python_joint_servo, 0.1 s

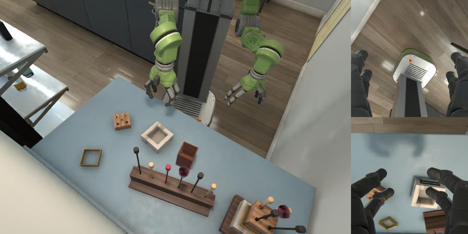R joints -18 15 60 36 126 137 68, 586 -46 974, 6 -2 -100, 23 97 -1, 63, tips 18 -43 147, 18 36 146, -18 36 146, -18 -36 146. L joints 15 -32 72 72 122 146 -137, 417 284 905, 1 0 -100, 44 -90 1, 126, tips 18 74 147, 18 -74 147, -18 -74 147, -18 74 147. Torso joints 739. Base. Camera 1062 111 1580, -55 -11 -83, -29 95 7
right.servo_j([-0.308, 0.254, 1.043, 0.636, 2.193, 2.399, 1.191])
right.gripper.move(0.063)
right.move_thumb(0.018, -0.043, 0.147)
right.move_index(0.018, 0.036, 0.146)
right.move_middle(-0.018, 0.036, 0.146)
right.move_ring(-0.018, -0.036, 0.146)
left.servo_j([0.255, -0.552, 1.254, 1.254, 2.131, 2.541, -2.383])
left.gripper.move(0.126)
left.move_thumb(0.018, 0.074, 0.147)
left.move_index(0.018, -0.074, 0.147)
left.move_middle(-0.018, -0.074, 0.147)
left.move_ring(-0.018, 0.074, 0.147)
torso.move(0.739)
base.move(0.000, 0.000, 0.000)

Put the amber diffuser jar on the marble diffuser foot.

right.servo_j([-0.309, 0.538, 0.803, 0.532, 2.259, 2.334, 1.324])
right.gripper.move(0.068)
right.move_thumb(0.018, -0.042, 0.147)
right.move_index(0.018, 0.042, 0.148)
right.move_middle(-0.018, 0.042, 0.148)
right.move_ring(-0.018, -0.042, 0.147)
left.servo_j([0.257, -0.554, 1.261, 1.242, 2.123, 2.549, -2.392])
